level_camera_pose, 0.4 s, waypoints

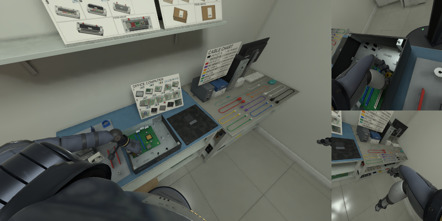R 513 353 106, 0 100 0, 37 0 93, 96, tips 15 -12 123, 21 106 124, 4 106 125, -13 107 122, -28 104 102. L -211 746 259, -21 98 3, -97 -22 12, 10, tips 18 -35 124, 23 -60 125, 5 -59 123, -10 -40 63, -21 -40 58. Base. Camera 787, 0 76 65, 100 0 0
R628588277500600500537500593096t500500500i500500500m500500500r500500500l500500500 L447687315479598503403478512010t500500500i500500500m500500500r500500500l500500500 B500500500

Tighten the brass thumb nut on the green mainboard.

L448686314488598517445479581000t498475489i499514495m500508497r500500495l501499497
